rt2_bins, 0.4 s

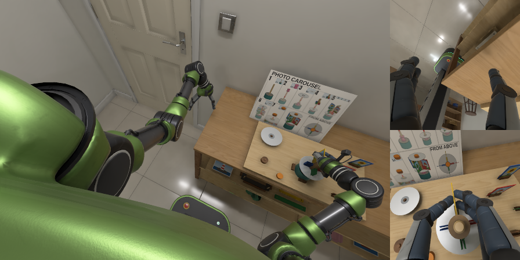R 581 -380 169, 75 -9 -66, -11 -99 1, 0, tips 0 -9 146, 12 5 147, -12 7 146. L 638 251 98, -30 -2 -95, 53 -84 -15, 126, tips 0 75 145, 12 -74 147, -12 -74 147. Base. Camera 93 29 870, 44 22 -87, 44 -90 0

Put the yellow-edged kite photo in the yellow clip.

0 128 128 128 128 128 128 249 128 120 130 128 136 130 128 136 130 128 128 128 128 128 128 0 128 128 128 128 128 128 128 128 128 128 128 128
